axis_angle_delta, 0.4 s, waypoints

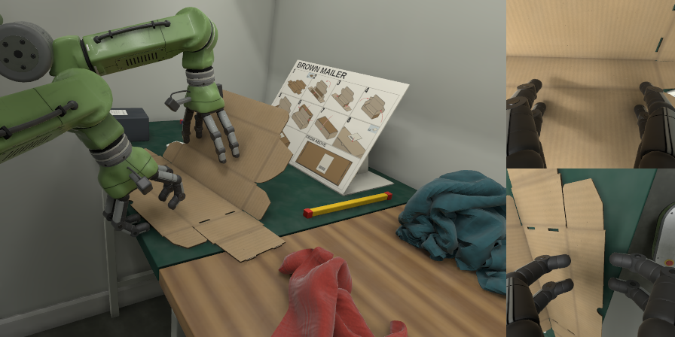R 371 -94 18, 47 -1 -88, -88 2 -47, 45, tips 18 -31 130, 18 31 131, -18 31 131, -18 -31 130. L 570 15 90, 20 -1 -98, 3 100 0, 126, tips 18 74 147, 18 -74 146, -18 -74 147, -18 74 146. Base. Camera 77 -632 371, 65 66 -38, 73 -67 9

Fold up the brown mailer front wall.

right position: 0.4 -0.1 0.0; rotation: 0.65 0.73 0.23 0.3; gripper: 4.5; thumb: 0.0 0.0 0.0; index: 0.0 -0.1 0.0; middle: 0.0 -0.1 0.0; ring: 0.0 0.0 0.0
left position: 1.5 0.0 -1.2; rotation: -0.07 -0.96 0.28 0.3; thumb: 0.0 -0.1 0.0; index: 0.0 0.0 0.0; middle: 0.0 0.0 0.0; ring: 0.0 0.0 0.0
base: 0.0 0.0 0.0
